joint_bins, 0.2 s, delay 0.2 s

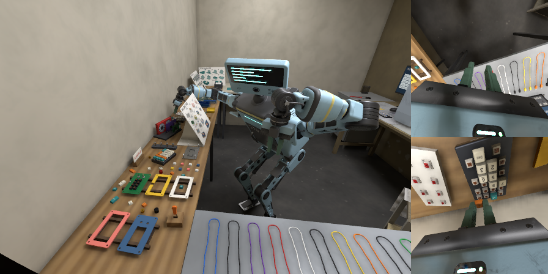R joints 137 95 -91 84 -102 81 -152, 442 -724 73, 28 -24 -93, 63 78 -1, 17. L joints 19 121 41 105 124 -100 53, 433 383 252, -1 0 -100, -34 94 0, 26. Torso joints 243. Base. Camera 982 806 645, -43 -78 -46, -87 49 -1

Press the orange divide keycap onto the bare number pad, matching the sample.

127 128 127 128 128 126 128 0 128 128 128 128 128 128 128 60 128 128 128 128
